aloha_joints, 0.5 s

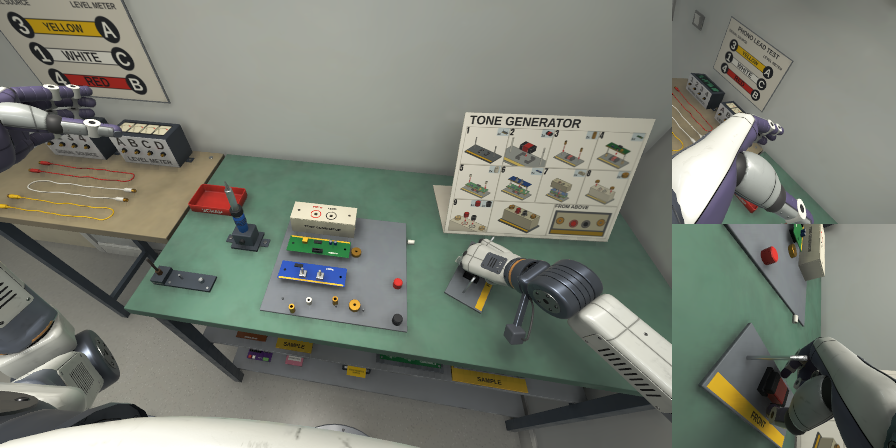R joints 12 55 -31 117 38 -46 -29, 518 -257 876, 49 -26 -83, 46 89 0, 24, tips 15 20 124, 15 74 126, 6 43 74, -9 40 65, -22 39 60. L joints 17 33 46 140 53 -94 77, 443 400 1247, 76 -56 -33, -61 -79 -6, 96, tips 15 12 123, 21 -106 124, 4 -106 125, -13 -107 122, -28 -104 102. Torso joints 738. Base. Camera 126 12 1446, 64 10 -76, 15 -99 0
[0.298, 0.575, 0.808, 2.445, 0.921, -1.640, 1.343, 1.00, 0.015, 0.012, 0.123, 0.021, -0.106, 0.124, 0.004, -0.106, 0.125, -0.013, -0.107, 0.122, -0.028, -0.104, 0.102, 0.202, 0.959, -0.534, 2.050, 0.669, -0.806, -0.503, 0.25, 0.015, 0.020, 0.124, 0.015, 0.074, 0.126, 0.006, 0.043, 0.074, -0.009, 0.040, 0.065, -0.022, 0.039, 0.060, 0.738, 0.000, 0.000, 0.000]

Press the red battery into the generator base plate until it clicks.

[0.297, 0.574, 0.808, 2.445, 0.921, -1.640, 1.343, 1.00, 0.015, 0.012, 0.123, 0.021, -0.106, 0.124, 0.004, -0.106, 0.125, -0.013, -0.107, 0.122, -0.028, -0.104, 0.102, 0.201, 0.956, -0.536, 2.046, 0.666, -0.803, -0.505, 0.16, 0.015, 0.025, 0.124, 0.015, 0.068, 0.126, 0.006, 0.043, 0.074, -0.010, 0.040, 0.065, -0.021, 0.039, 0.060, 0.738, 0.000, 0.000, 0.000]
